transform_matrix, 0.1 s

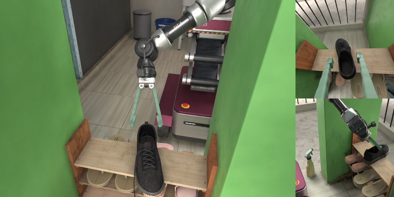R 760 -213 526, 65 14 -75, 20 -98 -1, 80. Camera 1338 -84 1017, -82 -18 -55, -22 98 1
matrix: 0.731 0.204 0.651 0.760 0.148 -0.979 0.141 -0.213 0.666 -0.007 -0.746 0.526; gripper: 0.080

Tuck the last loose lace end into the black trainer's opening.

matrix: 0.743 0.238 0.626 0.780 0.177 -0.971 0.159 -0.207 0.646 -0.007 -0.764 0.514; gripper: 0.096
